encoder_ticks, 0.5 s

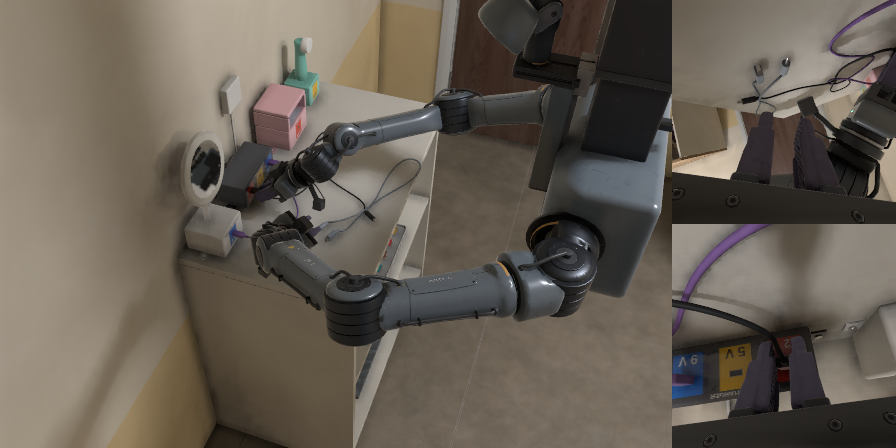R joints 59 18 -63 70 -33 -55 92, 740 -80 40, 74 0 -68, 1 100 1, 16. L joints 93 36 -116 83 -15 41 34, 569 41 100, -6 -84 -54, 82 -35 45, 22. Torso joints 467. Base. Camera 103 1122 1345, 24 -65 -73, -94 -34 -1
2722,2248,1328,2843,1669,1425,3093,16,3110,2455,726,2995,1872,2513,2433,22,467,0,0,2048

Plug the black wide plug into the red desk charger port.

2716,2255,1342,2868,1651,1408,3101,31,3133,2441,722,2982,1808,2540,2493,22,467,0,0,2048
